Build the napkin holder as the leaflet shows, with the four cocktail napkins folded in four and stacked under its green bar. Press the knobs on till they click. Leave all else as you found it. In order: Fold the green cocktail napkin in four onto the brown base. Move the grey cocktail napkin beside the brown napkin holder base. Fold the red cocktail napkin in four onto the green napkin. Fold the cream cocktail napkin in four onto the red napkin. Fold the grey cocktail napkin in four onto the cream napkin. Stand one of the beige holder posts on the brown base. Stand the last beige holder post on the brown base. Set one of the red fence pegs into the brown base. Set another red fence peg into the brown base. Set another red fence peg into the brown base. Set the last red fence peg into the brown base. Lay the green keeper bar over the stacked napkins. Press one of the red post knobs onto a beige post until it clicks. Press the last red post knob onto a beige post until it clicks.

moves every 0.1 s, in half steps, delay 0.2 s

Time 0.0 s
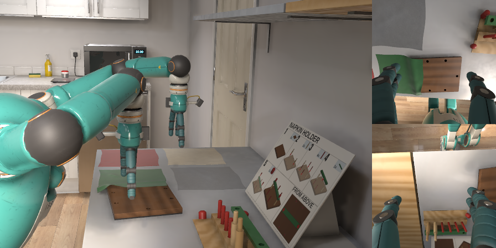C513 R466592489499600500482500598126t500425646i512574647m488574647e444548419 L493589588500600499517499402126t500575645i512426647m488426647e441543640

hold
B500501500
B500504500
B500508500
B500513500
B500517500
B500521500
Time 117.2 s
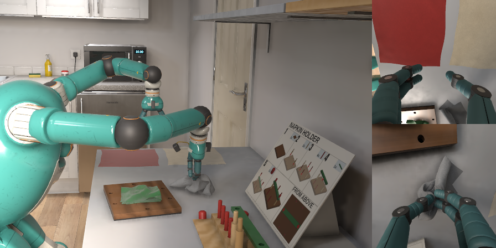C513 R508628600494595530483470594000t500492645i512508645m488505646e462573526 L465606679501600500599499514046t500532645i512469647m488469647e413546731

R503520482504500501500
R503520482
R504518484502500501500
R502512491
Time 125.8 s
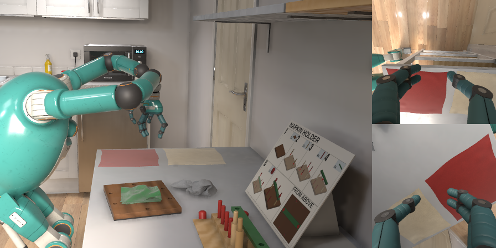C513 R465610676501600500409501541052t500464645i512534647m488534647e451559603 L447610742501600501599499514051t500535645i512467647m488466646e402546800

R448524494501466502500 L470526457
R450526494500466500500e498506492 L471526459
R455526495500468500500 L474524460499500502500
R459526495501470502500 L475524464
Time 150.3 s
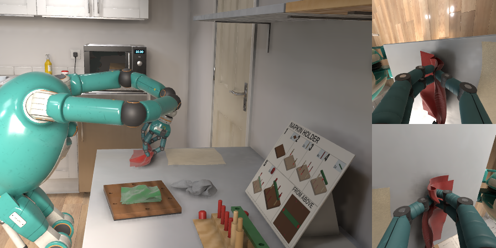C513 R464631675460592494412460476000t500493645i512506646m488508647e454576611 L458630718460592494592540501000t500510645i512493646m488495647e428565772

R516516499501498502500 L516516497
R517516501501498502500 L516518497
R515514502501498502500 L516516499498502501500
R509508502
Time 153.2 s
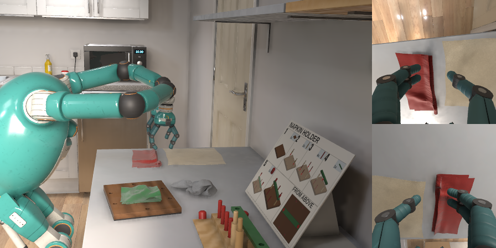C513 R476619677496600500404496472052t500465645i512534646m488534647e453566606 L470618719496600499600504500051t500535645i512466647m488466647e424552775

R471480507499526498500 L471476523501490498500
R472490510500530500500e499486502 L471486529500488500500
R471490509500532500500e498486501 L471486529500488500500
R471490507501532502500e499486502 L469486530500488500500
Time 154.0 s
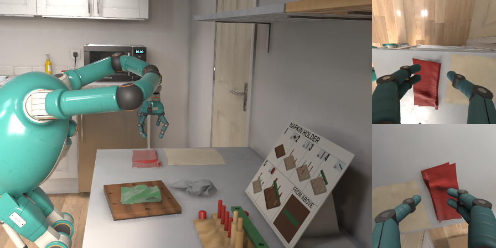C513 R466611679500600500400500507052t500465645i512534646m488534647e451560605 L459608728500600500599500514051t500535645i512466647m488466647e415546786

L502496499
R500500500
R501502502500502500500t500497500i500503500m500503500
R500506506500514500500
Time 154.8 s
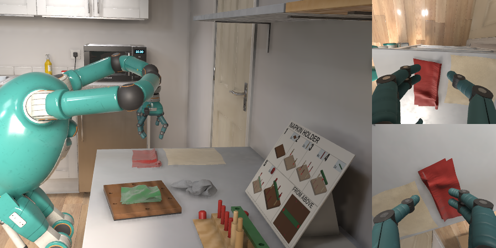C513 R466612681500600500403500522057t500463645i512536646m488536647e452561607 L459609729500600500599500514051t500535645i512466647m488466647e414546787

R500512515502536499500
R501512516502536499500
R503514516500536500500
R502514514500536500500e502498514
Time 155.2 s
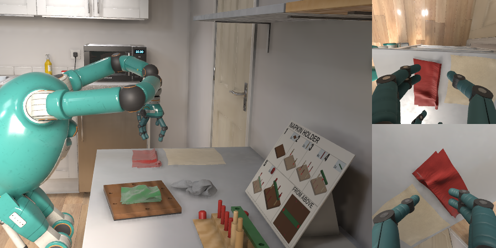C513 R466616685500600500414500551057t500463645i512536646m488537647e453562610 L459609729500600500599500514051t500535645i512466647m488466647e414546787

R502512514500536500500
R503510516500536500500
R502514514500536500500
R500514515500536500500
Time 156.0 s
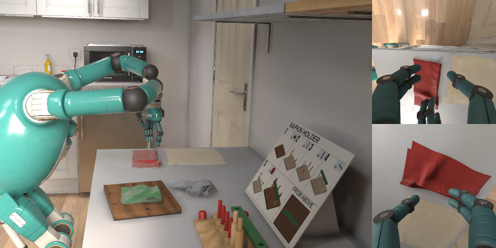C513 R467621690500600500450500587057t500462645i512536646m488537647e454564616 L459609729500600500599500514051t500535645i512466647m488466647e414545787

R503522512500520500500e501504512
R505526511500518500500
R505526511500518500500
R503526510500516500500
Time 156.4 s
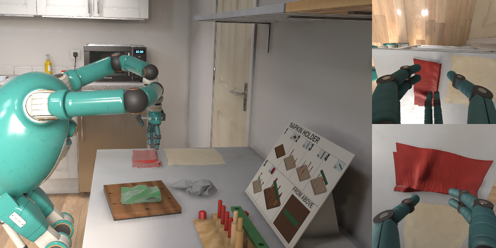C513 R467625693500600500469500595057t500462645i512536646m488537647e455565619 L459608729500600500599500514051t500535645i512466647m488466647e414545787

R505524509500514500500
R502516506500510500500
R501506502
hold
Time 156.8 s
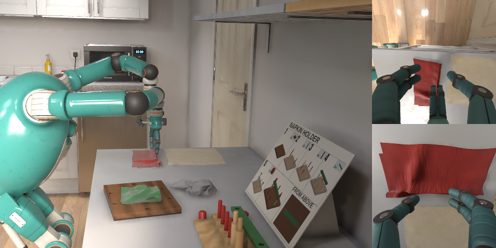C513 R468631695500600500481500598057t500462645i512536646m488537647e455569622 L459609729500600500599500514051t500535645i512466647m488466647e414545787

hold
R500506500
R500512500
R500516500
R500514500
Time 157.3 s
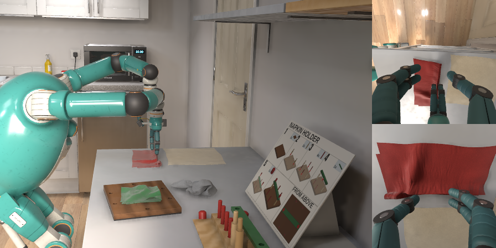C513 R468632695500600500481500598057t500462645i512536646m488537647e455569621 L459609729500600500599500514051t500535645i512466647m488466647e414545787

R500514500
R500516500
R500516500
R500514500
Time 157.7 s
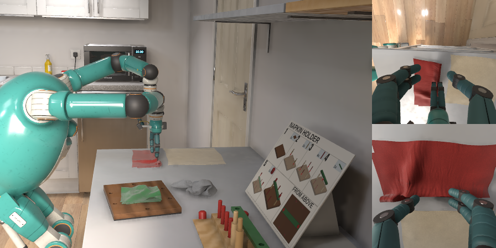C513 R468635695500600500481500598057t500462645i512536646m488537647e455571622 L459609729500600500599500514051t500535645i512466647m488466647e414545787

R500510500
R500508500
R500506500
R500506500
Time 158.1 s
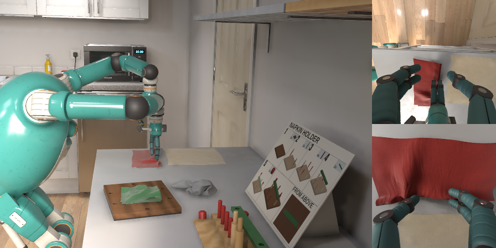C513 R468638695500600500481500598057t500462645i512536646m488537647e455572622 L459609729500600500599500514051t500535645i512466647m488466647e414545787

hold
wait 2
R500504500t500508500i500492500m500492500
R500506500t500512500i500488500m500488500
Rt500512500m500488500
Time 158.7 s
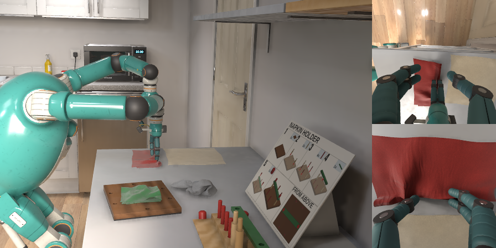C513 R468638695500600500481500598057t500463645i512536646m488536647e455573622 L459609729500600500599500514051t500535645i512466647m488466647e414545787

R499506498t500512500i500488500m500488500
Rt500504499i500498499m500497499
Rt500512497i500491498m500491498
Rt500519493i500485496m500485495
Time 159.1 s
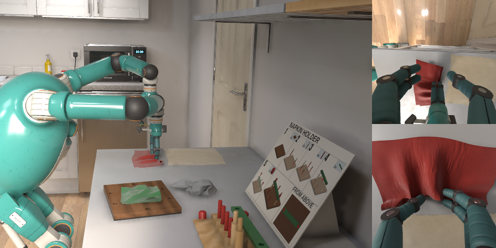C513 R468638695500600500481500598029t500476645i512524646m488522646e455573622 L459609729500600500599500514051t500535645i512466647m488466647e414545787

Rt500520492i500484495m500484495
Rt500514494i500487496m500488496
Rt500507498i500491498
Rt500501501i500496500m500499501
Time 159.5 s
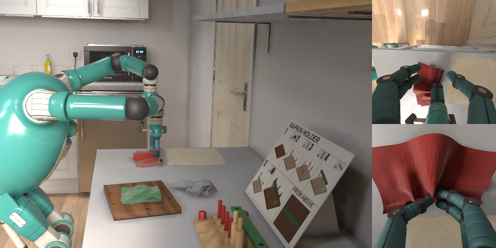C513 R468639695500600500481500598000t500494639i512512643m488508642e455573622 L459609729500600500599500514051t500535645i512466647m488466647e414545787

Rt500498503i500498501m500503503
Rt500496503i500499501m500504503
Rt500496503i500500501
Rt500496503m500503502
Rt500497502i500501501
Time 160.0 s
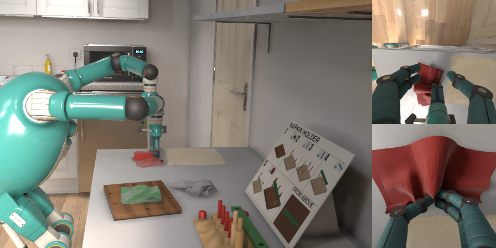C513 R468639695500600500481500598002t500491642i512511644m488509644e455573622 L459608729500600500599500514051t500535645i512466647m488466647e414545787

Rt500497501m500502501
Rt500498501i500501501
Rt500498501i500502501m500501501
hold
R500500500t500496501i500504501m500503500
R500498500t500489502i500510502m500510501
R500494500t500482502i500518502m500518501
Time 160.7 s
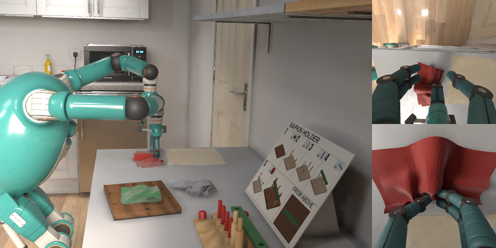C513 R468638695500600500481500598008t500487644i512512645m488512646e455573622 L459609729500600500599500514051t500535645i512466647m488466647e414545787

R500492500t500482501i500518501m500519501
R500492500i500513500m500513500
R500492500
R500492500
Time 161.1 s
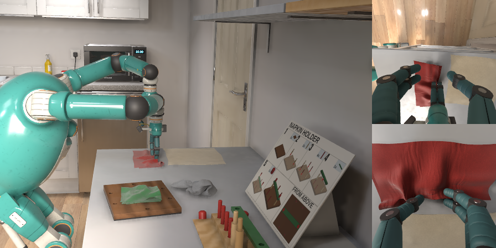C513 R468637695500600500481500598042t500470646i512529647m488529647e455572622 L459609729500600500599500514051t500535645i512466647m488466647e414545787

R498494501
R498494501
R498492499
R493492498
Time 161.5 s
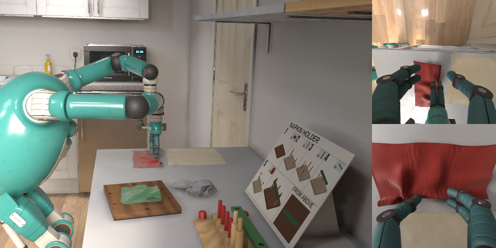C513 R468636695500600500481500598050t500466646i512533647m488533647e455572622 L459609729500600500599500514051t500535645i512466647m488466647e414545787

R491494498
R487496500
R480498497e499488498
R476498497e500492492
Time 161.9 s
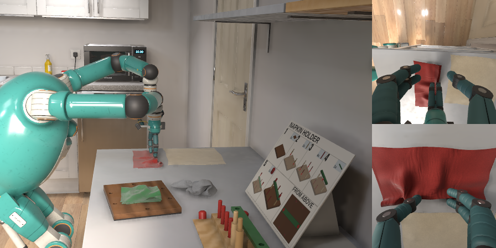C513 R466634695500600500481500598050t500466646i512533647m488533647e455571621 L459609729500600500599500514051t500535645i512466647m488466647e414545787

R475500495e500498492
R475506495
R479506498
R483510499
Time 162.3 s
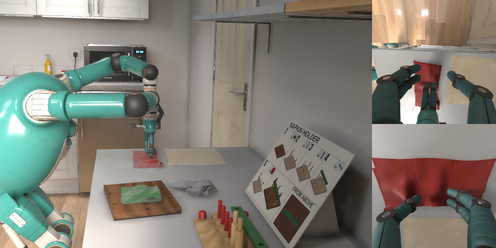C513 R461634694500600500481500598050t500466646i512533647m488533647e455570620 L459609729500600500599500514051t500535645i512466647m488466647e414546787

R489512499
R496510499
hold
hold
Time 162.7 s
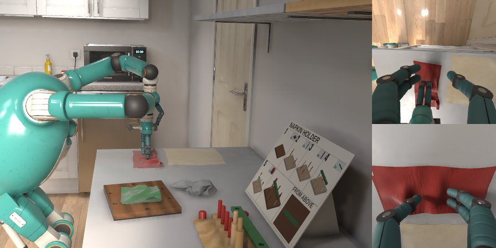C513 R458637694500600500481500598050t500466646i512533647m488533647e455571619 L459609729500600500599500514051t500535645i512466647m488466647e414546787

hold
R498500499501500498500 L509504495500514500500t500506500i500494500m500494500
R496498499501500496500 L517508489500528500500
R495498497500500494500 L520510484500534500500t500505500
R495498497502500493500 L520510484500534500500
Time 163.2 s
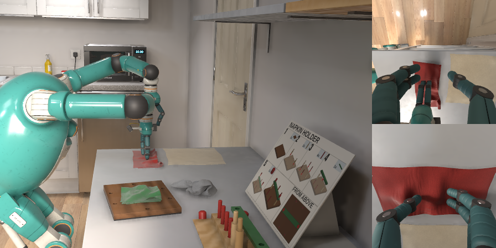C513 R458637694501600500481500598050t500466646i512533647m488533647e455571619 L461609727500600500600500504059t500539645i512462647m488462647e416547786

R496500499502500493500 L520510484500532500500
R496500499500500494500 L520510484500532500500
R496498499500500494500 L520510484500534500500
R496498499503500495500 L520510484500534500500
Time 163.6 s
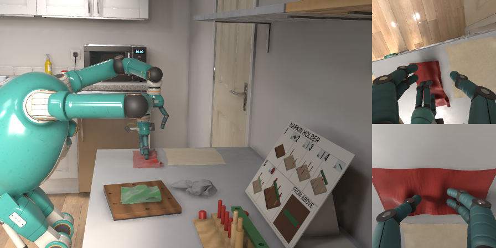C513 R457636693507600501481500598050t500466646i512533647m488533647e455570618 L465611724500600500598500479063t500541645i512461647m488461647e419549782

R496498499503500495500 L520510484500532500500
R496498499500500494500 L521510486500532500500
R496500499500500494500 L518510484500534500500e511502480
R496500499500500494500 L515510481500534500500e511504480
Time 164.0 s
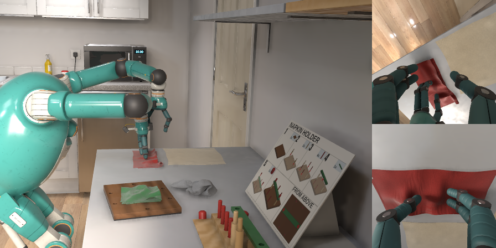C513 R456636693511599502481500598050t500466646i512533647m488533647e455570617 L470613720500600500590500456063t500541645i512461647m488461647e423552777

R496500499501500496500 L512510478499534498500e513508480
R496500499501500498500 L507512475499534498500
R498500499501500498500 L505512474500532500500
R500500500501500496500 L502512470500532500500
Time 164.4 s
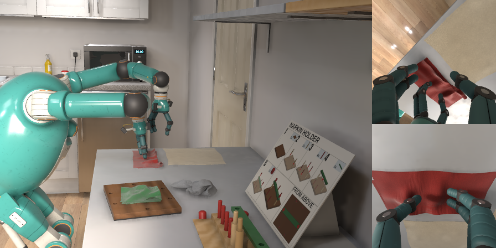C513 R455636693514599502481500598050t500466646i512533647m488533647e455569617 L472616716500600500575500434063t500541645i512461647m488461647e425553773

R498500501 L502512470500534500500
R498500501501500498500 L502510470500534500500
R498500499501500498500 L502510472500534500500
R498502499 L502512470500534500500
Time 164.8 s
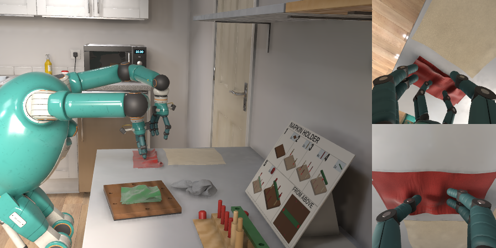C513 R455636693517599503481500598050t500466646i512533647m488533647e455569617 L473618709500600500557500418063t500541645i512461647m488461647e428555768

R498502499499500496500 L502512470500534500500
L500512471498534501500
R498500501501500498500 L498514471498534501500
R498500501501500498500 L496518474500530500500
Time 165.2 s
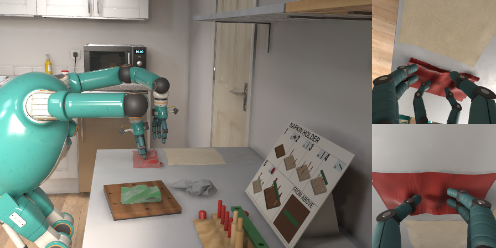C513 R455636693519598503481501598050t500466646i512533647m488533647e455569617 L473621703500600500534500406063t500541645i512461647m488461647e430558763

L493524475500520500500
L489530476
L486534479
L484534482
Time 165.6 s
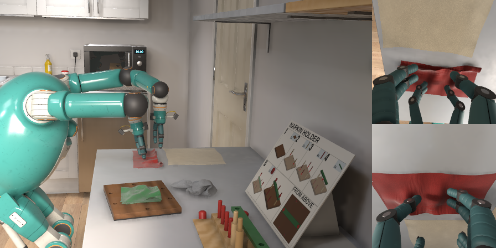C513 R455636693520598504481500598050t500466646i512533647m488533647e455569617 L471626698499600500519500402063t500541645i512461647m488461647e431561759

L488532487
L489528493
L493526498
L496522499
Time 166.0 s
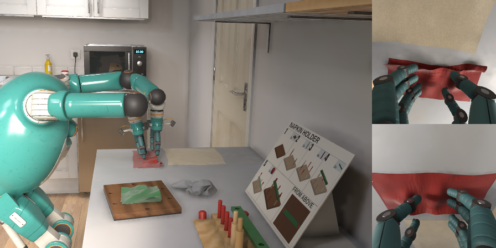C513 R455636693520598504481500598050t500466646i512533647m488533647e455569617 L469632695499600500519500402063t500541645i512461647m488461647e432564758

L498514499
hold
hold
hold
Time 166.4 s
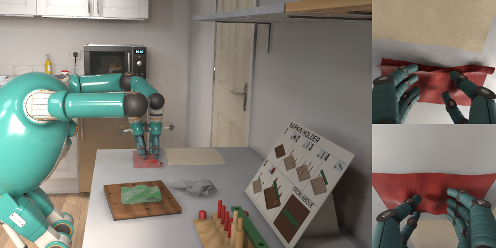C513 R455636693520598504481500598050t500466646i512533647m488533647e455569617 L468636694500600500519500402063t500541645i512461647m488461647e432566758

L500504500
L500510500
L500510500
L502506501
L501506502
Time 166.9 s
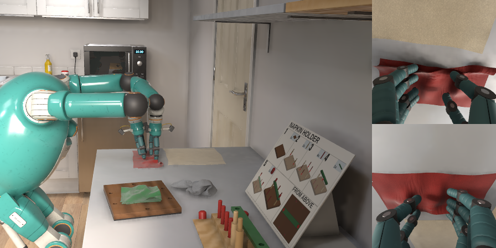C513 R455636693520598504481500598050t500466646i512533647m488533647e455569617 L468637694499600500519500402063t500541645i512461647m488461647e432567758

L500506500
Lm500499500
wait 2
Lt500495500i500505500m500505500
hold
Lt500495500i500505500
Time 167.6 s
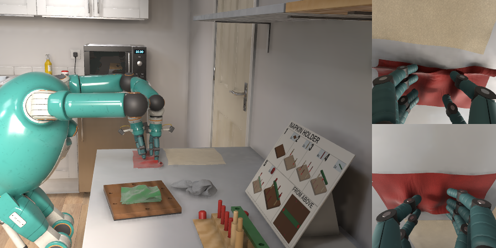C513 R454636693520598504481500598050t500466646i512533647m488533647e455569617 L468637694500600500519500402062t500540645i512461647m488460647e432567758

Lt500495500i500505500m500505500
Lt500495500i500505500m500505500
Lt500495500i500505500m500505500
Lt500495500i500505500m500505500
